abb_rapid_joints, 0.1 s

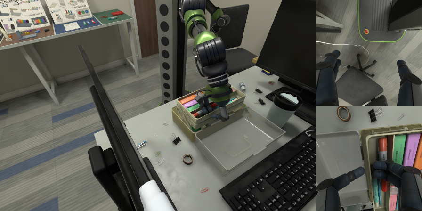R joints 57 8 81 18 -58 147, 359 -608 871, -8 4 -100, -87 49 9, 17, tips 0 -18 130, 12 17 130, -12 16 130. L joints -8 -35 91 4 -93 3, 98 208 733, 5 -3 -100, -100 6 -5, 126, tips 0 75 145, 12 -74 147, -12 -74 147. Torso joints 768. Base. Camera 442 -1060 1328, -43 60 -68, 85 53 -6
T_ROB_R: MoveAbsJ [57.1,8.0,80.9,18.1,-58.4,147.3], vmax, fine, tool0;
T_ROB_R: g_MoveTo 16.8;
T_ROB_R: Set_thumb [0.0,-17.6,129.7];
T_ROB_R: Set_index [11.5,16.6,130.3];
T_ROB_R: Set_middle [-11.5,15.9,130.4];
T_ROB_L: MoveAbsJ [-8.0,-35.3,91.3,3.7,-92.7,3.0], vmax, fine, tool0;
T_ROB_L: g_MoveTo 126.1;
T_ROB_L: Set_thumb [0.0,75.2,145.4];
T_ROB_L: Set_index [11.5,-74.1,146.5];
T_ROB_L: Set_middle [-11.5,-74.1,146.5];
Set_torso [768.1];
Set_base [0.0,0.0,0.0];

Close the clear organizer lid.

T_ROB_R: MoveAbsJ [57.1,7.7,81.3,18.1,-58.5,147.3], vmax, fine, tool0;
T_ROB_R: g_MoveTo 16.6;
T_ROB_R: Set_thumb [0.0,-17.7,129.8];
T_ROB_R: Set_index [11.5,17.1,130.2];
T_ROB_R: Set_middle [-11.5,16.2,130.5];
Set_base [-0.1,0.1,0.0];
